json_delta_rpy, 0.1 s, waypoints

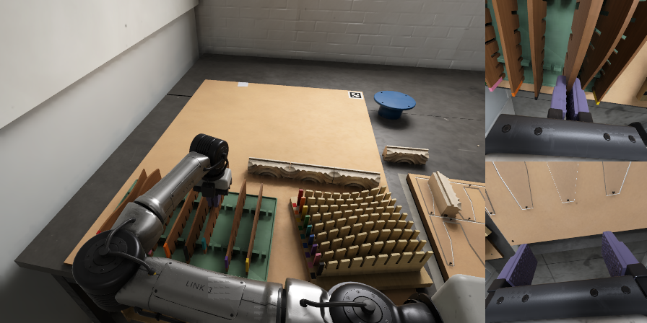R 379 -360 220, 0 0 -100, 0 -100 0, 94. L 381 546 169, 0 0 -100, 1 -100 0, 6. Camera -130 357 756, 75 16 -64, 20 -98 -1

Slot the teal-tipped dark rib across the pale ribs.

{"right": {"position": {"x": -0.1, "y": -0.1, "z": 0.0}}, "left": {"position": {"x": 0.3, "y": -0.6, "z": 46.9}, "rotation": {"roll": -0.1, "pitch": 0.1, "yaw": -0.3}, "grip": 0.00}}
